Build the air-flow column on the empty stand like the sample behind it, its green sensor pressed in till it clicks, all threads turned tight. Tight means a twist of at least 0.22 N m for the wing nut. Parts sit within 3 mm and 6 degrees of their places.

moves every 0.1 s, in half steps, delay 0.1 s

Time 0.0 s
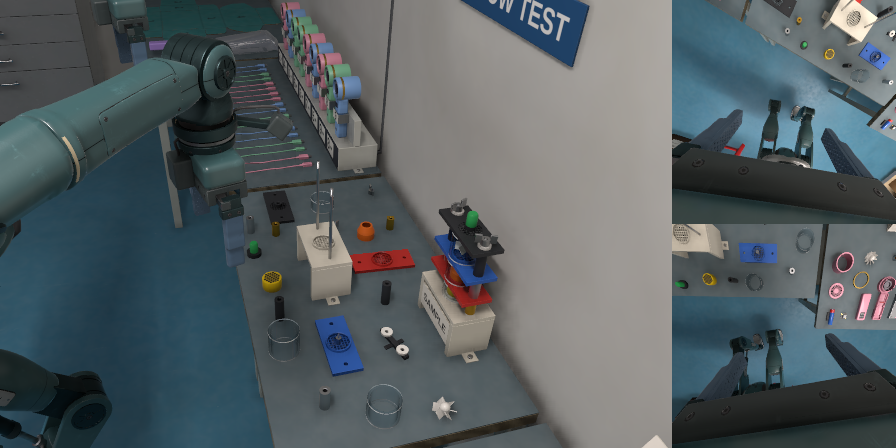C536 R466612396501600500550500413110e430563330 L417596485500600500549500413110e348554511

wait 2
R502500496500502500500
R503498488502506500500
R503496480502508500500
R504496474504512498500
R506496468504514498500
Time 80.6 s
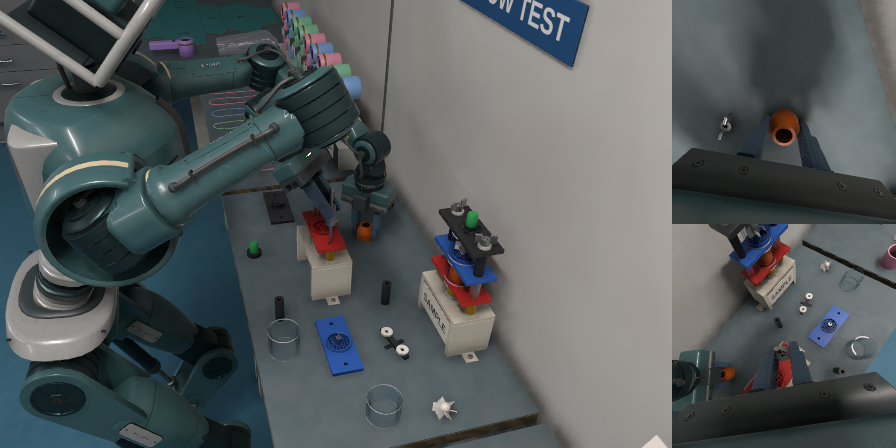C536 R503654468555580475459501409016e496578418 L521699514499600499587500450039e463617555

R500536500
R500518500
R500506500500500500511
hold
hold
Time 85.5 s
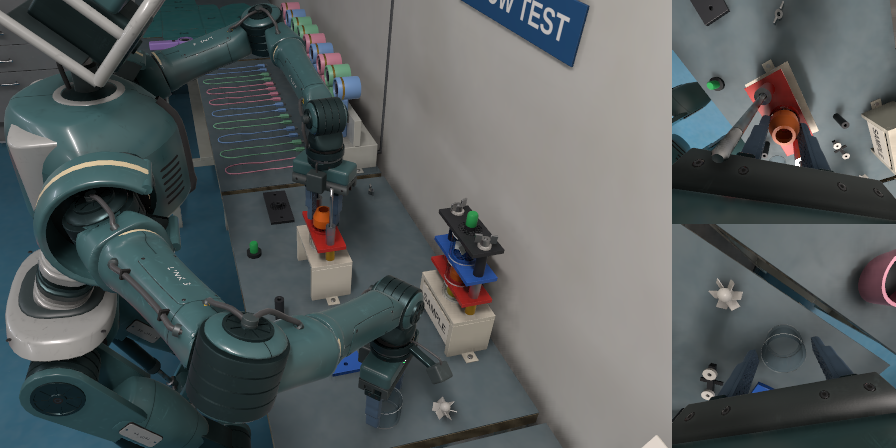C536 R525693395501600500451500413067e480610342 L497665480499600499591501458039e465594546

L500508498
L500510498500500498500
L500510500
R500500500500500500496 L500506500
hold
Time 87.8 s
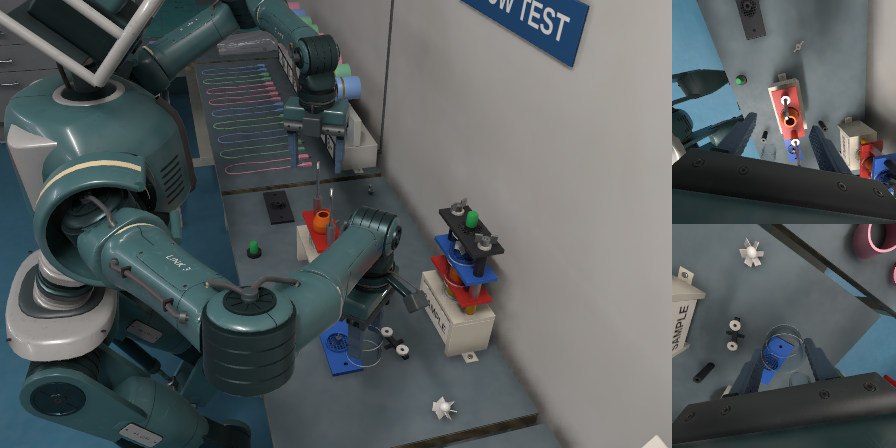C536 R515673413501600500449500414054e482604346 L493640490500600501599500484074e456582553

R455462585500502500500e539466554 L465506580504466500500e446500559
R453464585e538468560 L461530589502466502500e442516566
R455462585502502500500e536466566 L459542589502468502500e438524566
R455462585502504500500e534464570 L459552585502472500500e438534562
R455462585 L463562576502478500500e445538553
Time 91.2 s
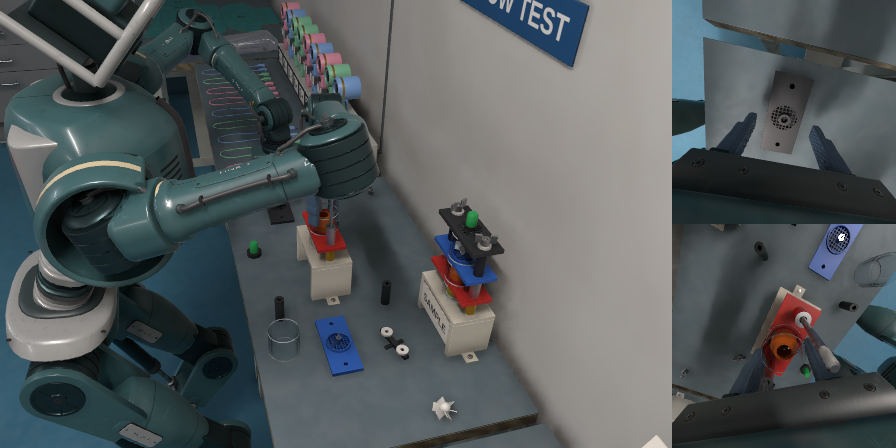C536 R498662480500600500443500418054e503590407 L469692541499600504597500524074e419608587

hold
hold
R500500500500500500512
hold
hold
hold
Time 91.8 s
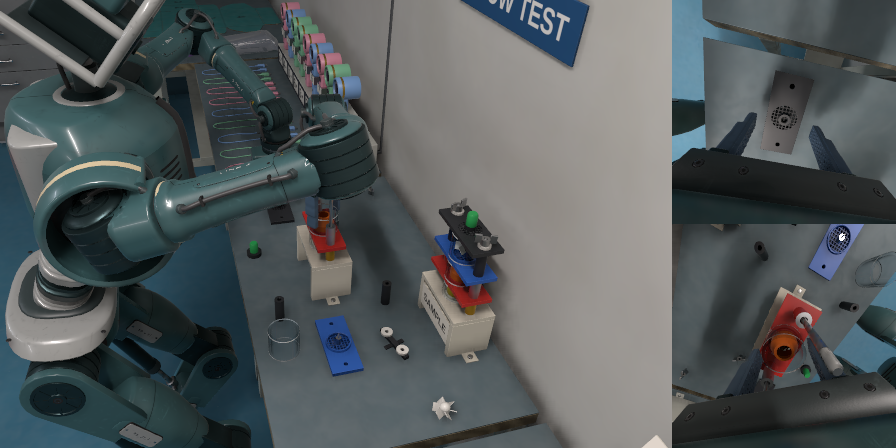C536 R498662480500600500443500418066e503590408 L469692541499600504597500524074e419608587

hold
hold
R500482500
R502464494500504500508
R506460464500520498500
R512466431498536498500
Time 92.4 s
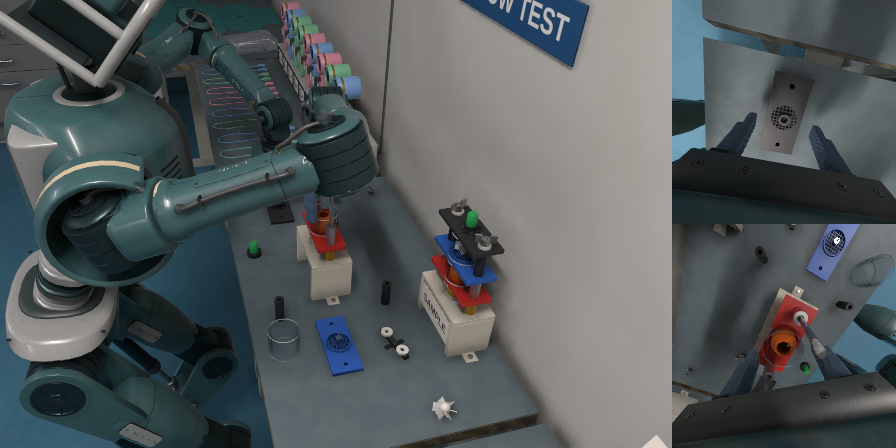C536 R498657479501600500441501419074e502588407 L469692541499600504597500524074e419608587

R517472411498548498500e485472417
R516478405496552498500
R514488403496552498500
R514502405496550498500
R515524413496544498500
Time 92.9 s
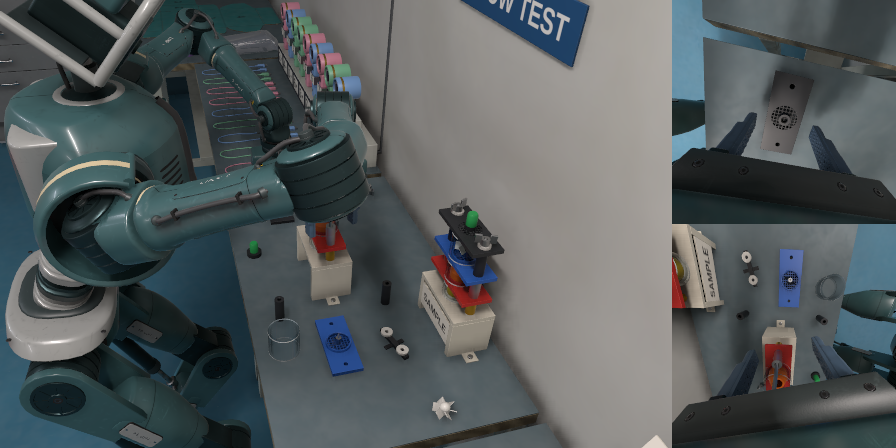C536 R502652455502600498412501453074e498583385 L469692541499600504597500524074e419608587

R513546425496536498500e486516441
R511568443498522500500e494524460
R508584459
R504592466
R504590468 L500500500
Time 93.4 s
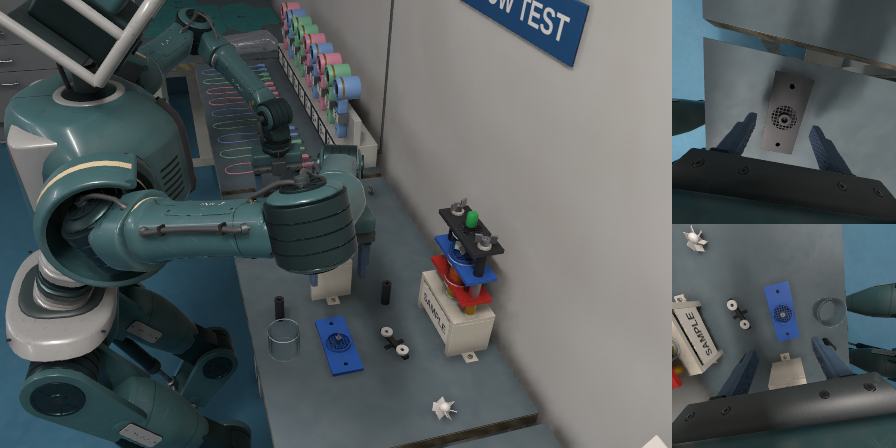C536 R505668438502600496403500474074e496589371 L469692541499600504597500524074e419608587

R504580474
R505566478
R503546484
R501528490
hold
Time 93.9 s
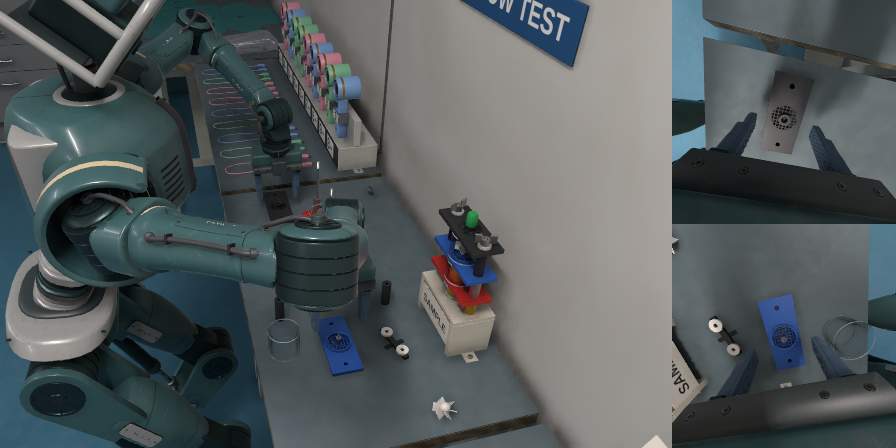C536 R506687432502600495403500474074e498599367 L469692541499600504597500524074e419608587

R500504500
hold
R500500500
R500500500
R500512500
R500528500e506526504
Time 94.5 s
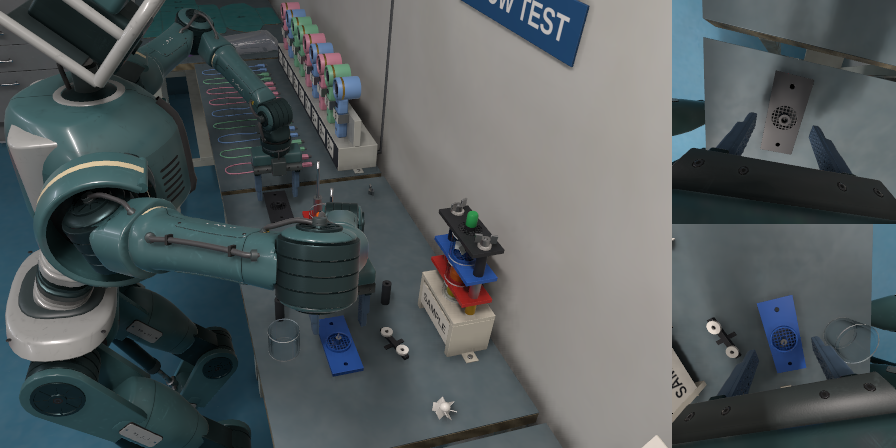C536 R507687432502600495403501474074e498600367 L469692541499600504597500524074e419608587

R500542500e508536505
R502550500
R500542500
R500526500
R500512500
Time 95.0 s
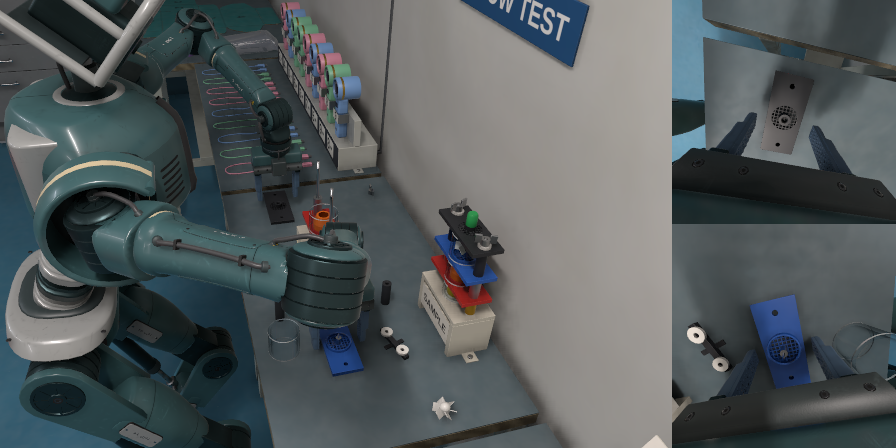C536 R507698432502600495403500474074e500607369 L469692541499600504597500524074e419608587

hold
hold
hold
R500500500500500500460
R500500500500500500460
R500500500500500500460
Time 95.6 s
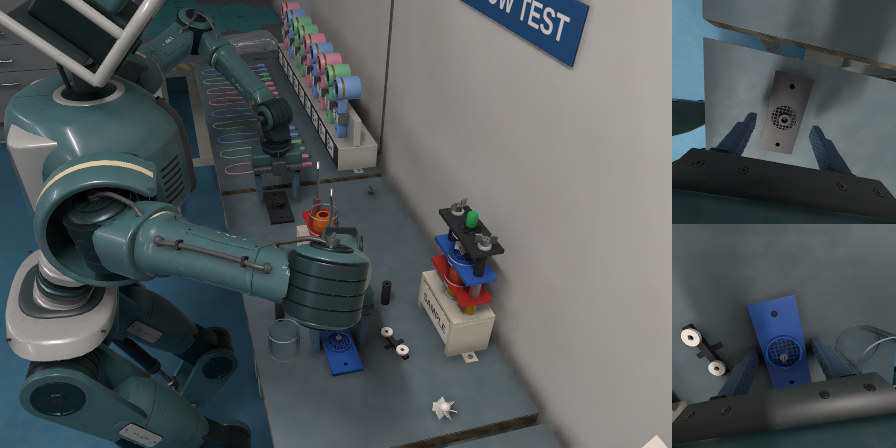C536 R507699432502600495403501474069e500608369 L469692541499600504597500524074e419608587

R500500500500500500460
R500500500500500500460
R500500500500500500490
R500500500500500500490
R500500500500500500490
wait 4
R500480500
R500458502
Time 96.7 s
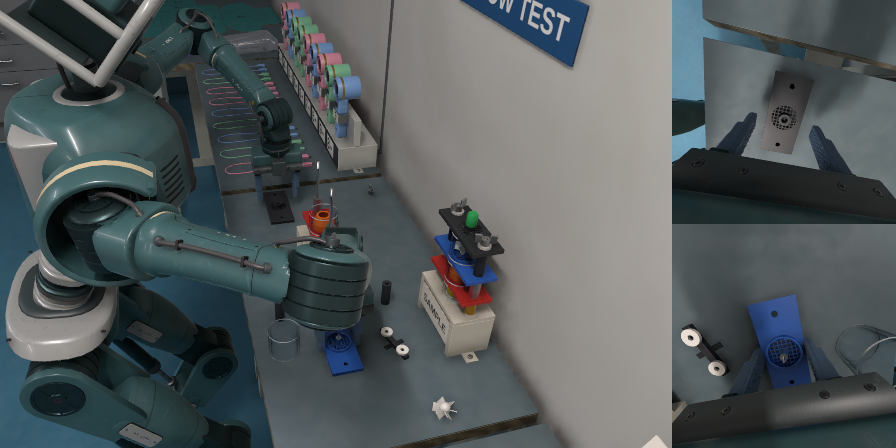C536 R507699432502600495403500474055e500608369 L469692541499600504597500524074e419608587

R498428508
R497408514
R497398518e488448499
R497396518
R497394518
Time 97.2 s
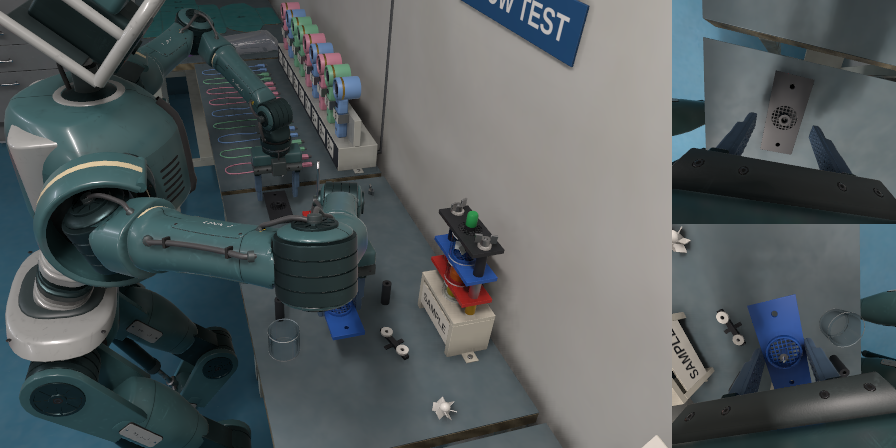C536 R506677435502600496403501474055e497598367 L469692541499600504597500524074e419608587

R497396518
R497396518
R497396518e487452513
R497396518e485450515
R497400522e487454519
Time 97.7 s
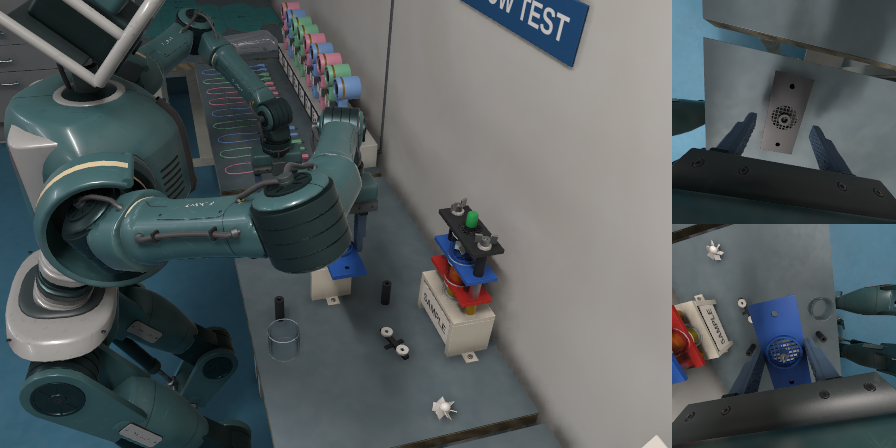C536 R505645440502600495404501474055e493583369 L469692541499600504597500524074e419608587

R494414534
R493434551
R489466575
R486496595
R484514603e516486599
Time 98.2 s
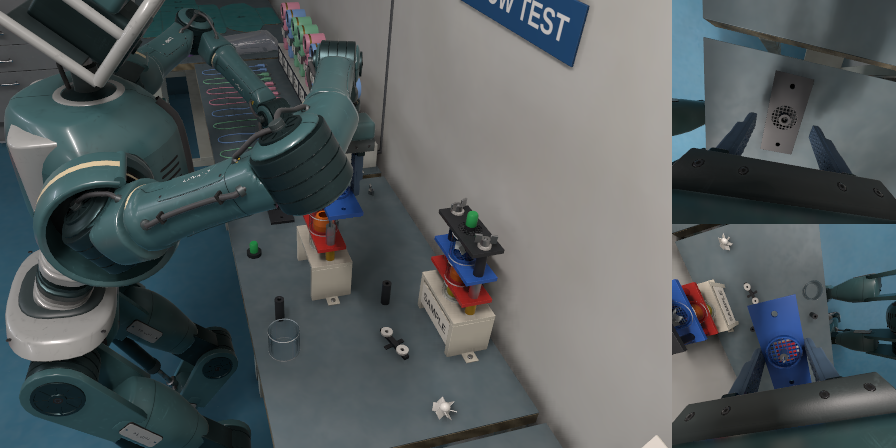C536 R503631454502600495404500474055e493576379 L469692541499600505597500524074e419608587

R484520601
R484520591
R487518577
R491512553
R496508532
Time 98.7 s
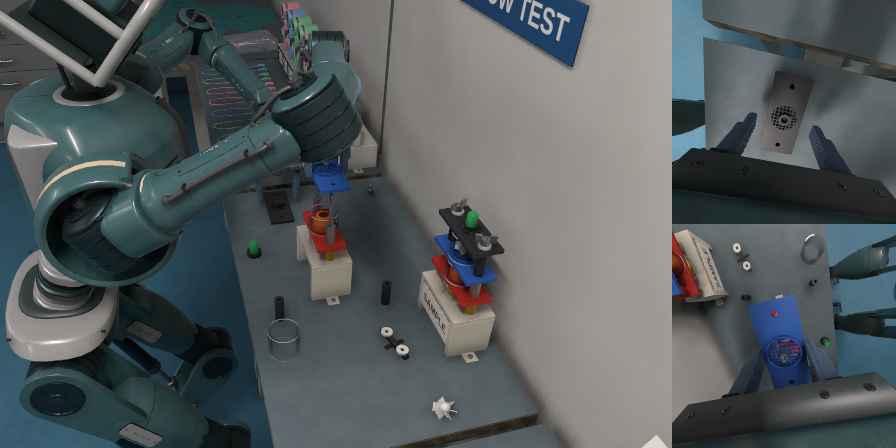C536 R498636479501600495404500474055e496575407 L469692541499600504597500524074e419608587

R499502514
hold
hold
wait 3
R500502500
R500506500
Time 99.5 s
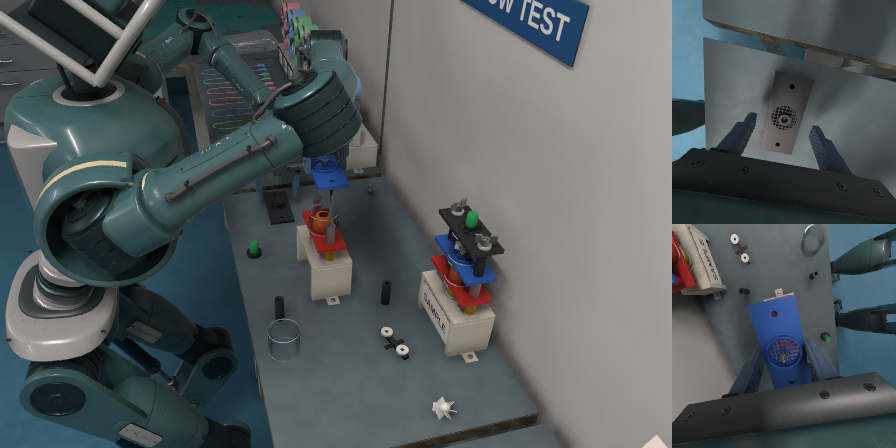C536 R498636481502600496403500474055e496575408 L469692541499600504597500524074e419608587

R500508498
R500510498500498500500
R500510500
R500510502
R500512500
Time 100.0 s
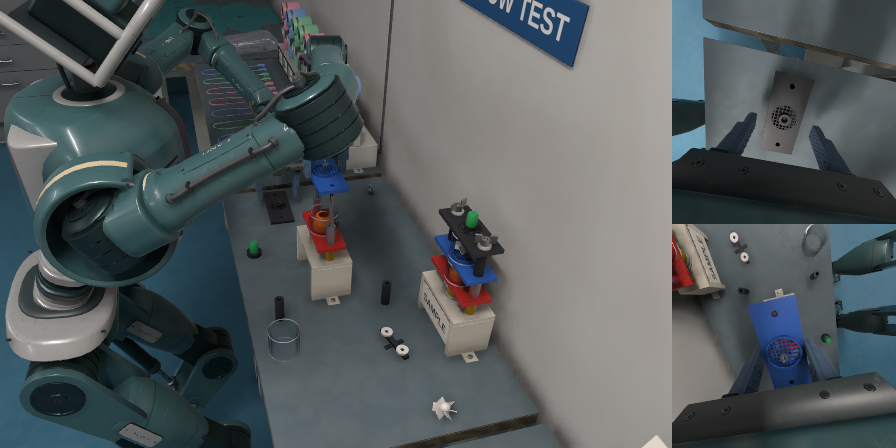C536 R498638481502600496404500473055e497576408 L469692541499600504597500524074e419608587

R500512500
R500510500
R500510500
R500510500
R500510500
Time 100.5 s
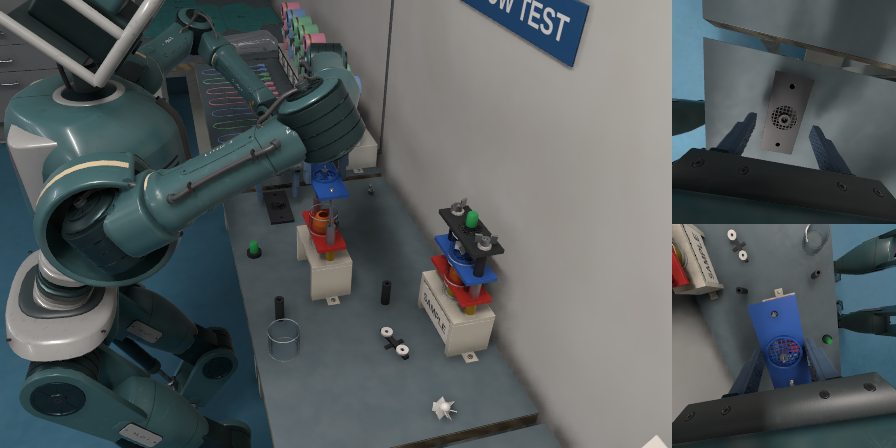C536 R498641481502600495404500473055e497578409 L469692541499600504597500524074e419608587

hold
R500502500
hold
hold
R500518500
R500536500e504508506
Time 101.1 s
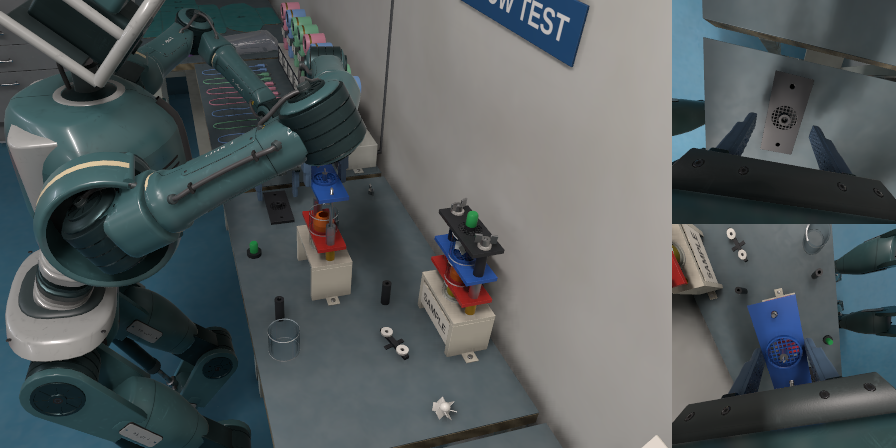C536 R498644481502600496404501473055e498579409 L469692541499600504597500524074e419608587

R500554500
R498562500
R498554500
R500534500
R500516500
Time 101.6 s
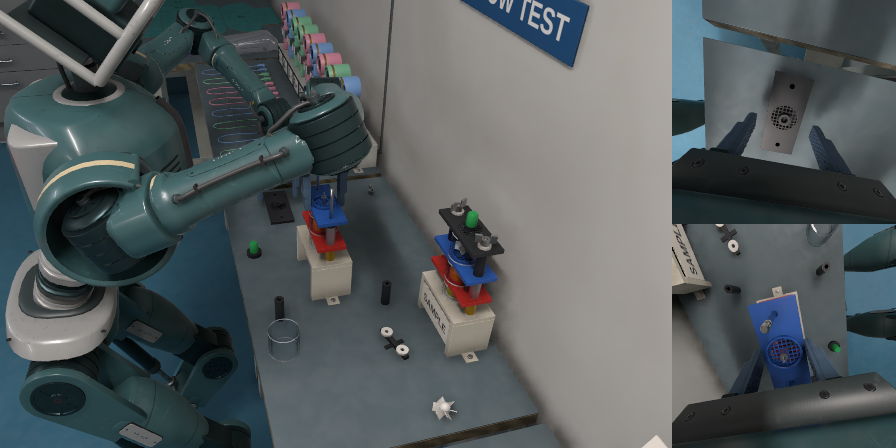C536 R498657481502600495404500473055e500584411 L469692541499600504597500524074e419608587

R500506500500500500511
hold
hold
R500500500
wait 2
R500488500
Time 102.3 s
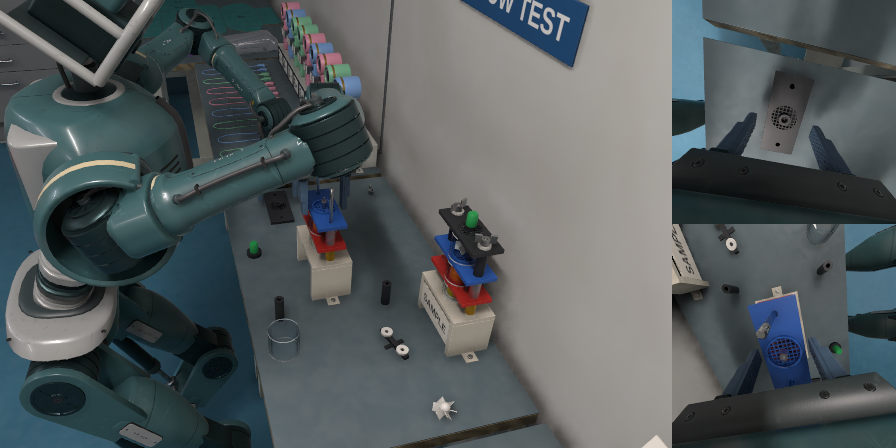C536 R498658481502600495404500473066e500584411 L469692541499600504597500524074e419608587

R500472500500500500470
R498450496498500498500
R493436488496496498500
R482426471490490497500
R469426450482484493500e473448480
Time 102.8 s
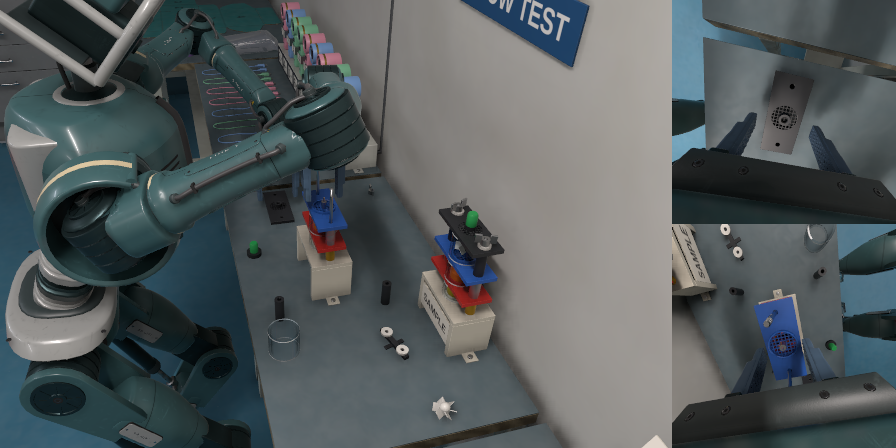C536 R498648480503600494404501472045e499580409 L469692541499600504597500524074e419608587

R460442434479480491500e470450476
R456466429479480491500
R455498427479482491500
R458528432479482491500
R469560448479480489500
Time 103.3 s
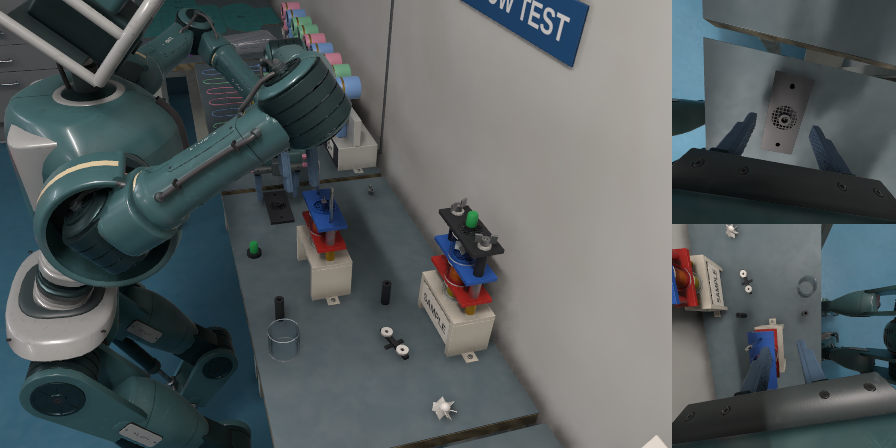C536 R486637461514596477411502455036e492569402 L469692541499600504597500524074e419608587

R480582465479480487500
R488594475481482487500e510520558
R491596477481482487500e508524566
R489596477481480487500e507534576
R489594479483480489500e505542580
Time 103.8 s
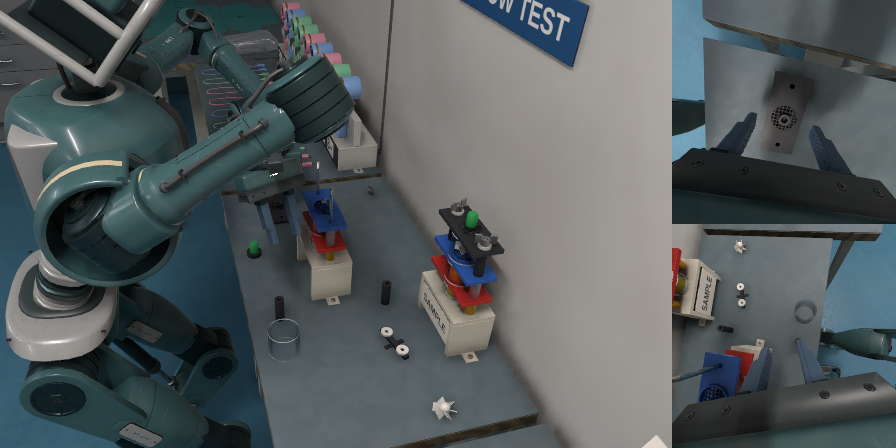C536 R482658453529589465420502441036e494573413 L469692541499600504597500524074e419608587

R491584483485484489500
R493570484487486491500
R493548488492490495500
R496528494496494496500
R500514498
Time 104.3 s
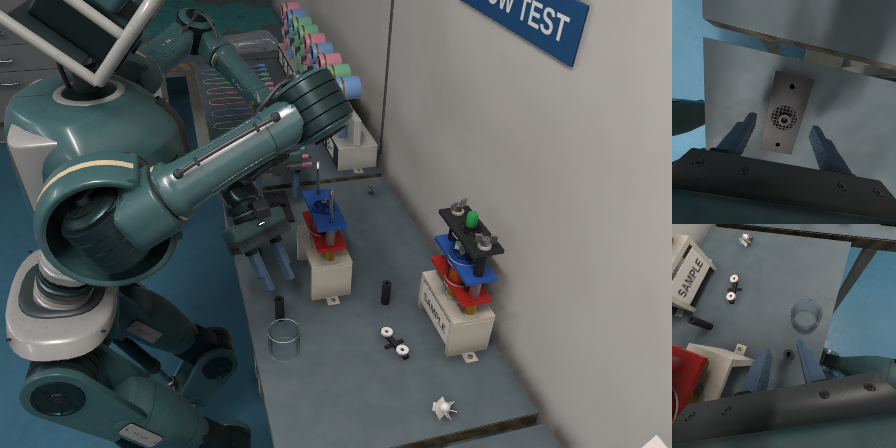C536 R479679448542580458429501429036e494584431 L469692541499600504597500524074e419608587

R500504500
hold
hold
R500512500
R500526500
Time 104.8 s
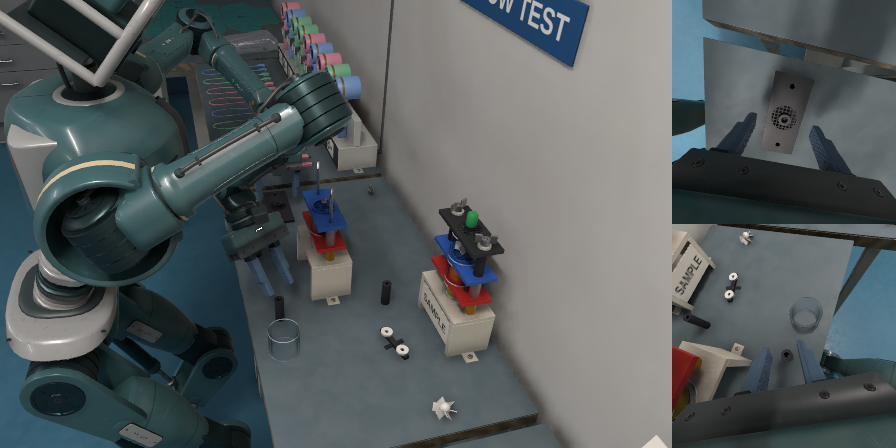C536 R479680448543580458430501429036e494585433 L469692541499600504597500524074e419608587

R500540500
R500546500e509544513
R500538500e514546503
R500524500e512534497
R500512500e508518498 Le504494498
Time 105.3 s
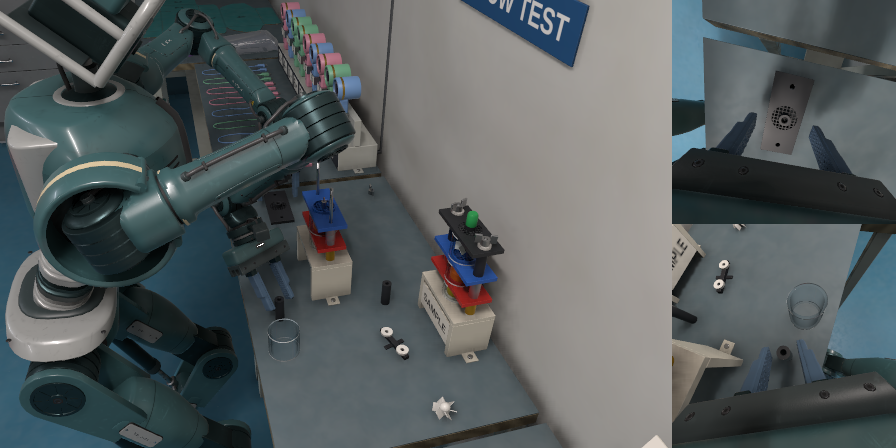C536 R479690448543580458430501429036e496594436 L469692541499600504597500524074e419608587

R500504500
hold
hold
R500500500500500500464
hold
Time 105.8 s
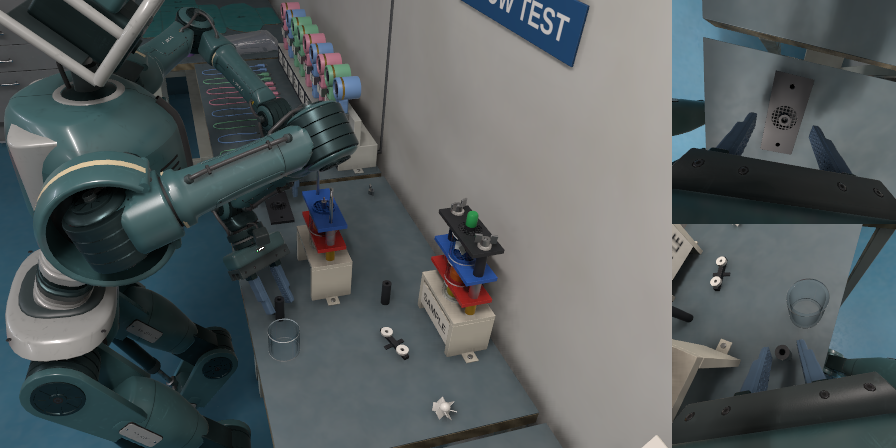C536 R479691448543580458430501429036e497596435 L469692541499600504597500524074e419608586

hold
hold
hold
hold
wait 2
R500480500
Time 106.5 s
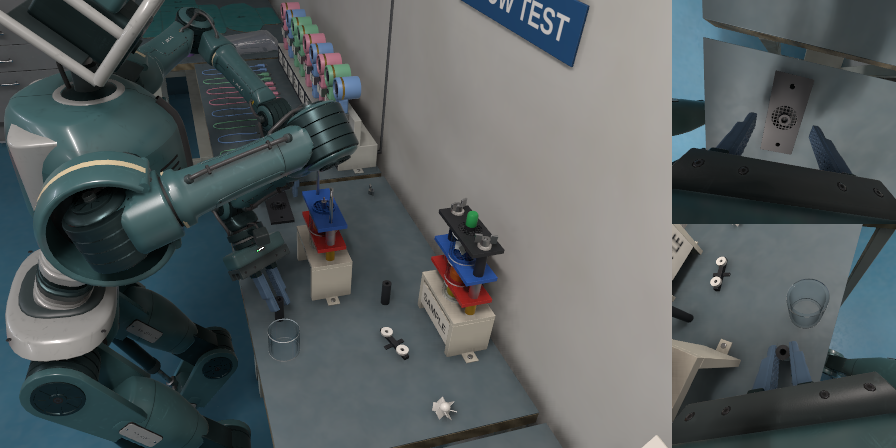C536 R479691448543580458430501429016e497596435 L469692541499600504597500524074e419608586

R500460502
R505436516
R512420531
R517412541500498500500
R517410545500496500500
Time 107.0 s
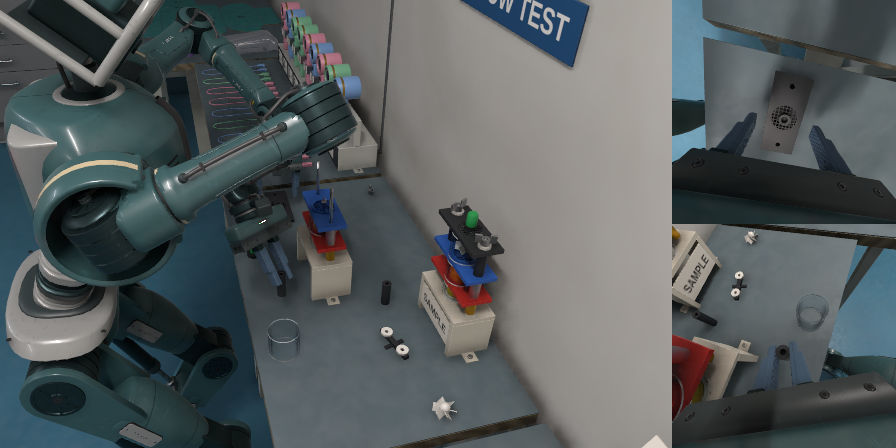C536 R481676452543580459430501429016e496588431 L469692541499600504597500524074e419608586

R519412549500488500500
R521416555500480500500
R524418559500472498500
R526420563500466498500
R526422565500462500500
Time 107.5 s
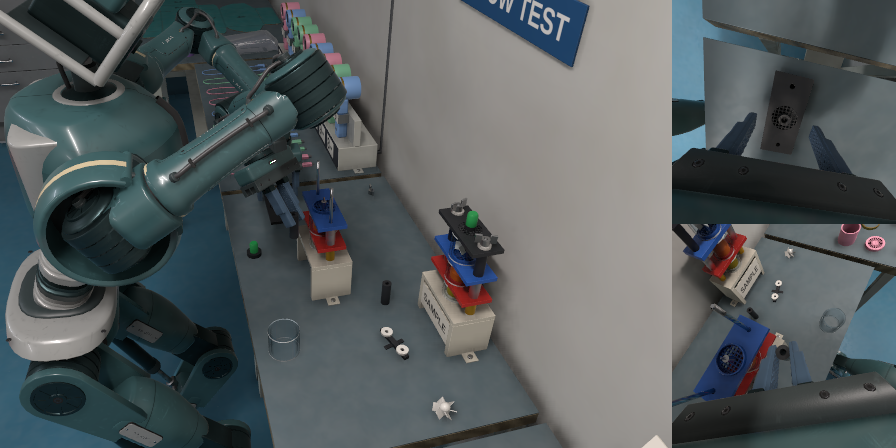C536 R487651469551580469447501415016e491574426 L469692541499600504597500524074e419608586

R526422567500462500500
R526422567500462498500e480472493
R526422567500460498500e482474495
R524420567500460500500
R522430563500464500500
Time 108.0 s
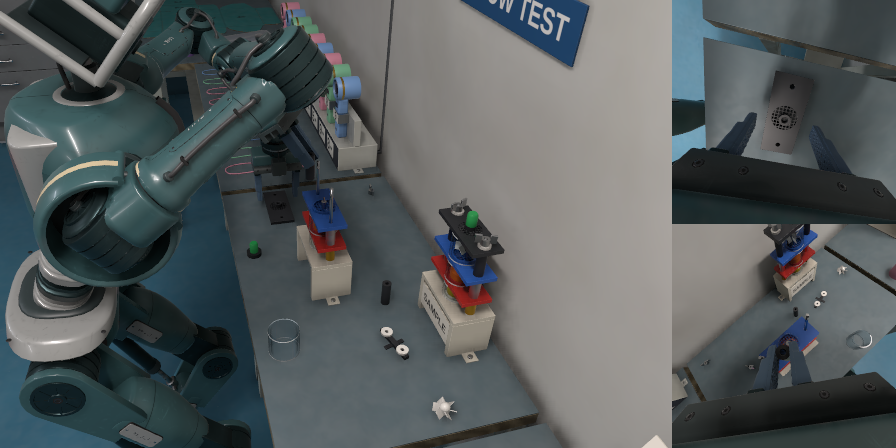C536 R494629486559580488480501402016e487567425 L469692541499600504597500524074e419608586

R515474543500474500500
R507518522500486498500
R502524508
R500510502
R500502500
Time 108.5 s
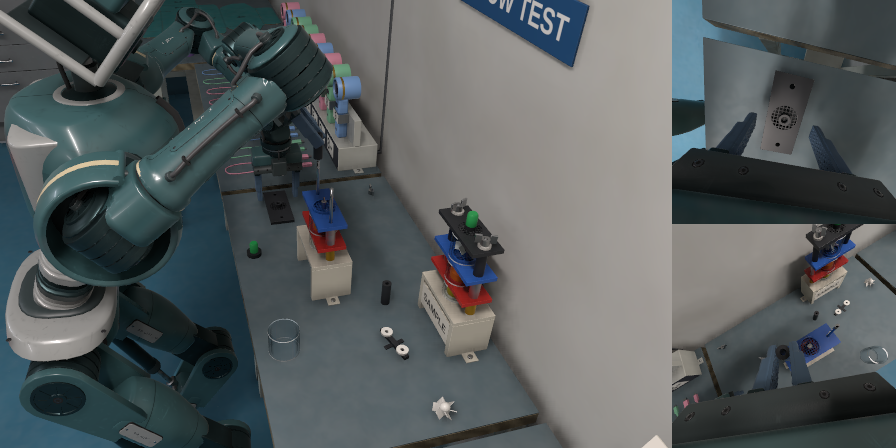C536 R496628493561579496492501400016e487568426 L469692541499600504597500524074e419608586

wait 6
R500502500
R500504500
R500508500500500502500
R500510500
R500512500
